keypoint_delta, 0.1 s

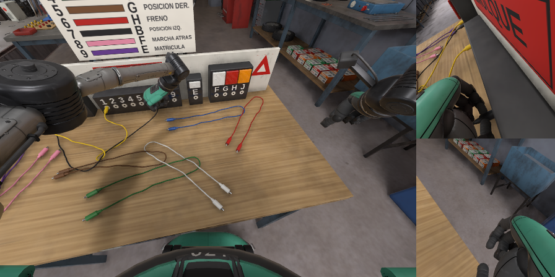R 351 313 313, -17 97 20, 77 0 64, 13, tips 17 27 106, 17 67 107, 6 43 74, -10 40 66, -21 39 60. L -214 421 497, -6 98 17, 98 2 22, 0, tips 17 -36 105, 18 -57 108, 6 -45 63, -10 -43 56, -22 -42 51. Base. Head 0 46. Camera 453, 0 79 61, 100 0 0

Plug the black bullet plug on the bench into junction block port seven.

R500500501503501503496501497t500500500i500500500m500500500r500500500l500500500 L499500504501499500501499500t504482488i504520486m500500500r500500500l501501500
